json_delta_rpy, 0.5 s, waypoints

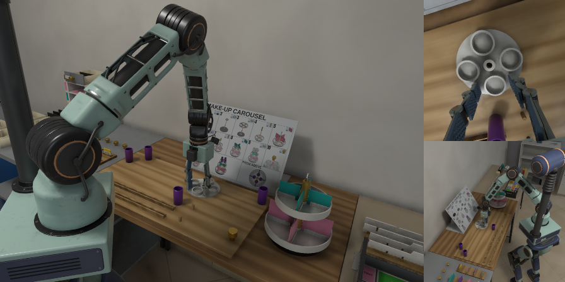R 375 348 38, 0 -1 -100, 69 -72 1, 60. Base. Camera 159 -562 639, 25 88 -40, 97 -26 5

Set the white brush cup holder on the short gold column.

{"arm": {"position": {"x": 0.0, "y": 0.0, "z": 1.0}, "grip": 0.14}}
